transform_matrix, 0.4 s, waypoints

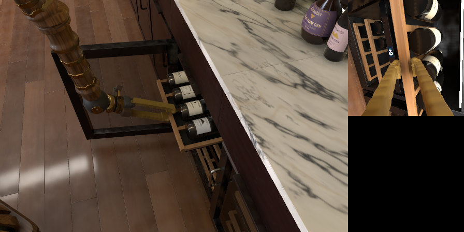R 536 867 559, 62 62 -49, 35 35 87, 26. Camera 976 161 1530, -32 55 -77, 87 49 -1
matrix: -0.707 0.348 0.616 0.536 0.708 0.348 0.615 0.867 0.000 0.871 -0.492 0.559; gripper: 0.026

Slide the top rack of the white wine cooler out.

matrix: -0.706 0.352 0.614 0.480 0.708 0.353 0.611 0.812 -0.002 0.867 -0.499 0.559; gripper: 0.000
